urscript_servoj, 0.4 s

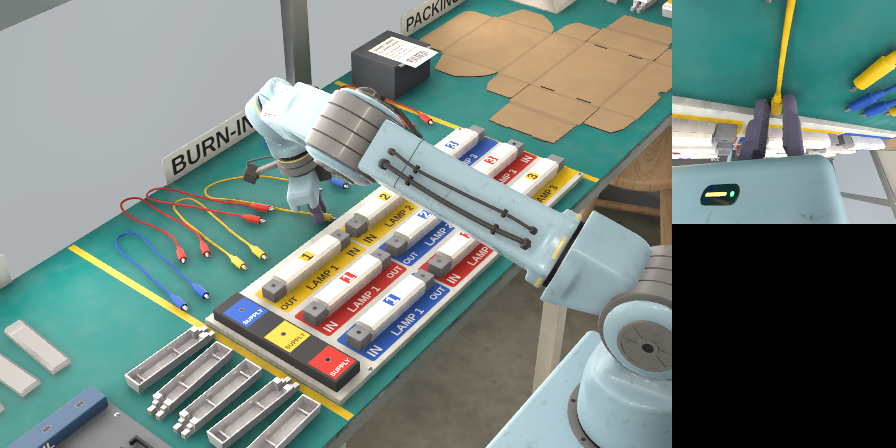R joints -10 72 -44 61 8 82 92, 678 -129 816, -22 -17 -96, 61 -79 -1, 17. Torso joints 517. Base. Camera -180 798 1750, 53 -59 -61, -77 -64 -4
servoj([-0.1737, 1.2641, -0.7647, 1.0655, 0.1415, 1.4350, 1.6094])
rq_move(197)
set_torso([0.517])
set_base([0.000, 0.000, 0.0000])

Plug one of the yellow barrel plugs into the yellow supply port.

servoj([-0.1639, 1.4097, -0.8408, 0.7951, -0.1488, 1.8067, 1.5833])
